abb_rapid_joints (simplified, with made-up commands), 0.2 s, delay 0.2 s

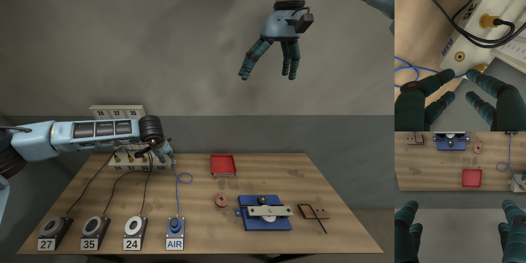R joints 140 13 -132 42 -40 110 109, 532 -204 457, 0 0 -100, 0 100 0, 112, tips 19 -66 131, 19 66 131, -19 66 131, -19 -66 131. L joints 100 41 -107 109 -108 72 107, 521 144 120, 37 5 -93, 76 56 33, 15, tips 19 16 131, 19 -15 131, -19 -15 131, -19 16 131. Torso joints 721. Base. Camera 139 -1 579, 75 -1 -66, -1 -100 0
T_ROB_R: MoveAbsJ [139.5,13.3,-132.2,41.8,-39.7,110.3,109.2], v10, fine, tool0;
T_ROB_R: g_MoveTo 111.7;
T_ROB_R: Set_thumb [18.6,-65.8,131.2];
T_ROB_R: Set_index [18.6,65.7,131.2];
T_ROB_R: Set_middle [-18.6,65.7,131.2];
T_ROB_R: Set_ring [-18.6,-65.7,131.2];
T_ROB_L: MoveAbsJ [100.1,41.0,-107.4,109.2,-108.5,72.4,107.0], v10, fine, tool0;
T_ROB_L: g_MoveTo 14.7;
T_ROB_L: Set_thumb [18.8,15.6,130.8];
T_ROB_L: Set_index [18.6,-15.3,130.9];
T_ROB_L: Set_middle [-18.6,-15.3,131.0];
T_ROB_L: Set_ring [-18.6,16.0,131.0];
Set_torso [720.7];
Set_base [0.0,0.0,0.0];

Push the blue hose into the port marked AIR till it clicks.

T_ROB_R: MoveAbsJ [139.5,13.3,-132.2,41.7,-39.7,110.4,109.2], v10, fine, tool0;
T_ROB_L: MoveAbsJ [103.4,31.6,-110.3,102.4,-104.4,78.8,91.6], v200, fine, tool0;
T_ROB_L: g_MoveTo 14.5;
T_ROB_L: Set_thumb [18.8,15.5,130.8];
T_ROB_L: Set_index [18.6,-15.2,131.0];
T_ROB_L: Set_middle [-18.6,-15.1,131.1];
T_ROB_L: Set_ring [-18.6,15.4,130.7];
